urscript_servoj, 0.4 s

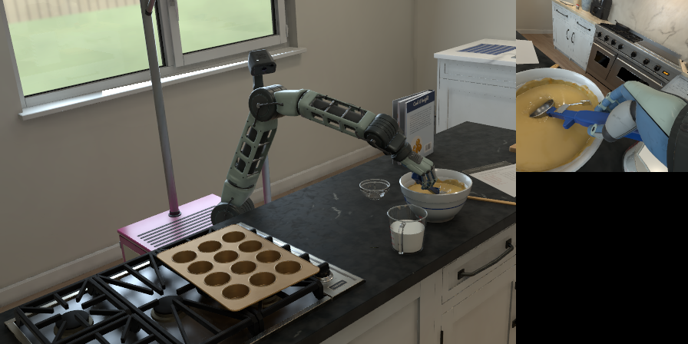R joints -29 18 -18 84 34 44 -13, 916 192 1034, -10 33 -94, 96 28 0, 19, tips 13 20 105, 18 52 106, 3 52 105, -10 48 101, -23 47 92. Camera 2001 -1278 1780, -74 57 -36, 63 77 -8
servoj([-0.5046, 0.3228, -0.3137, 1.4681, 0.5974, 0.7756, -0.2317])
rq_move(194)
set_thumb([0.013, 0.020, 0.105])
set_index([0.018, 0.052, 0.106])
set_middle([0.003, 0.052, 0.105])
set_ring([-0.010, 0.048, 0.101])
set_little([-0.023, 0.047, 0.092])

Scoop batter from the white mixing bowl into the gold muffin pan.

servoj([-0.5297, 0.3242, -0.3445, 1.4673, 0.6028, 0.7753, -0.2387])
rq_move(241)
set_thumb([0.015, 0.037, 0.101])
set_index([0.017, 0.040, 0.102])
set_middle([0.004, 0.048, 0.104])
set_ring([-0.010, 0.049, 0.101])
